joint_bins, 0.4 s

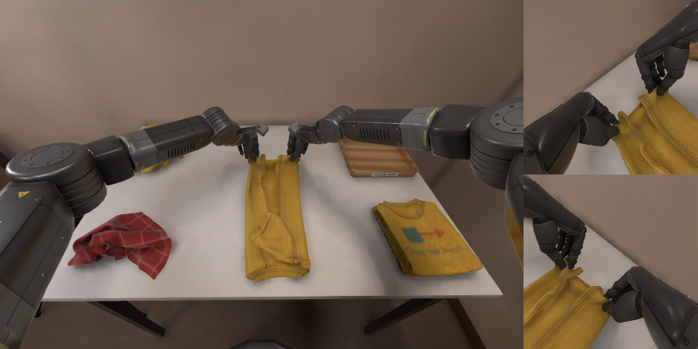R joints 102 23 -125 67 101 -24 32, 666 -99 863, -1 21 -98, 96 29 5, 0, tips 16 36 125, 21 51 126, 2 50 126, -12 47 122, -28 49 110. L joints 86 19 -94 66 67 -43 47, 663 24 863, 0 -21 -98, -97 23 -6, 0, tips 16 -39 125, 22 -53 126, 3 -52 126, -13 -47 122, -27 -49 109. Torso joints 258. Base. Head 0 42. Camera 113 0 1348, 69 0 -72, 0 -100 0

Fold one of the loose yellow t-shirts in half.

135 134 128 143 114 126 144 0 128 128 128 128 128 128 128 128 128 128 128 128 128 128 128 133 134 127 143 124 123 139 0 128 128 128 128 128 128 128 128 128 128 128 128 128 128 128 128 128 128 128 128 128
